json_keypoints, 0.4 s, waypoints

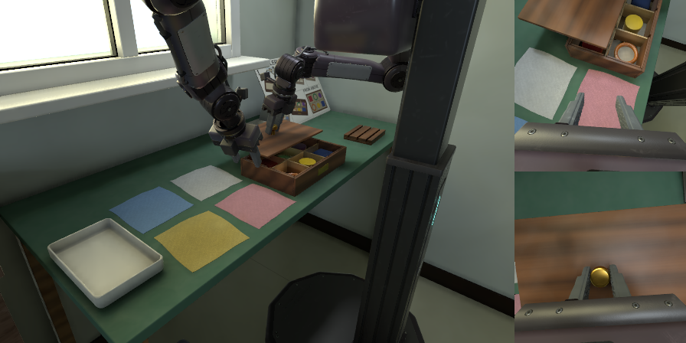R 354 -86 112, 29 -3 -96, -9 -100 0, 29. L 251 184 129, 9 -52 -85, -98 -18 0, 50. Base. Camera -225 786 482, 53 -72 -45, -81 -59 0
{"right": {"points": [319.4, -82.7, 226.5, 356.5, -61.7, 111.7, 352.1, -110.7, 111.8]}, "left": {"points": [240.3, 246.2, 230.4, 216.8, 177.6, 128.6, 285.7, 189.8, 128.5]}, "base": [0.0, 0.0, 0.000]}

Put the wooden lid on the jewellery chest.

{"right": {"points": [262.3, -73.8, 227.8, 297.9, -67.1, 113.0, 296.3, -87.0, 113.1]}, "left": {"points": [240.1, 246.3, 230.4, 216.6, 177.6, 128.6, 285.5, 189.9, 128.5]}, "base": [0.2, 0.0, 0.000]}
